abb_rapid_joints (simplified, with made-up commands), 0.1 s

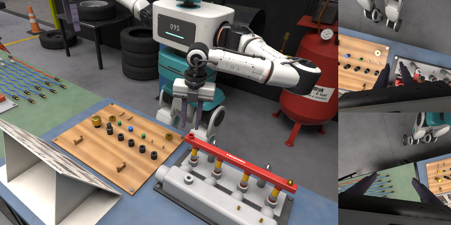R joints 164 75 -134 97 -70 115 -145, 350 -460 307, 0 0 -100, 26 97 0, 128. L joints 88 66 -80 126 94 -98 90, 359 273 125, 0 1 -100, -51 86 1, 35. Torso joints 389. Base. Camera 897 636 651, -61 -53 -60, -67 74 4
T_ROB_R: MoveAbsJ [163.6,74.6,-134.5,97.4,-69.6,115.0,-144.6], v10, fine, tool0;
T_ROB_R: g_MoveTo 128.0;
T_ROB_L: MoveAbsJ [88.3,66.4,-79.8,125.8,94.4,-97.9,90.1], v10, fine, tool0;
T_ROB_L: g_MoveTo 35.1;
Set_torso [389.3];
Set_base [0.0,0.0,0.0];

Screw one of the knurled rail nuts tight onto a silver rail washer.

T_ROB_L: MoveAbsJ [86.5,59.1,-80.8,126.1,92.2,-96.0,105.9], v300, fine, tool0;
T_ROB_L: g_MoveTo 44.1;
